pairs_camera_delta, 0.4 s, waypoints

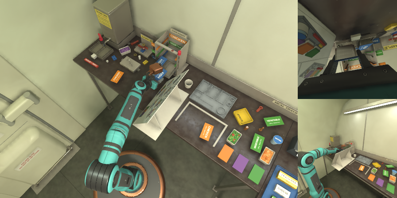R 67 -154 1283, 59 -41 70, -78 -53 34, 56. Base. Camera 2041, -6 -47 -88

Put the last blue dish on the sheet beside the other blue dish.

position x=+34 y=-26 z=+38 rotation rx=+0.0 ry=+0.1 rz=+0.0 grip=-3
